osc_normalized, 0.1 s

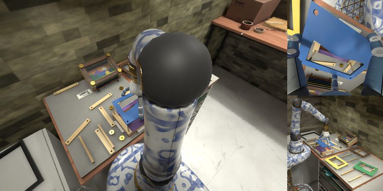R 332 -141 119, -1 1 -100, 8 100 1, 142, tips 0 -90 141, 79 45 141, -82 45 139. Base. Camera 0 103 663, 50 -40 -77, -63 -78 0

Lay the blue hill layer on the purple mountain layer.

[0.003, 0.016, -0.011, -0.001, -0.003, 0.024, -1.00, 0.000, 0.000, 0.000, 0.000, 0.000, 0.000, 0.000, 0.000, 0.000, 0.000, 0.000, 0.000]
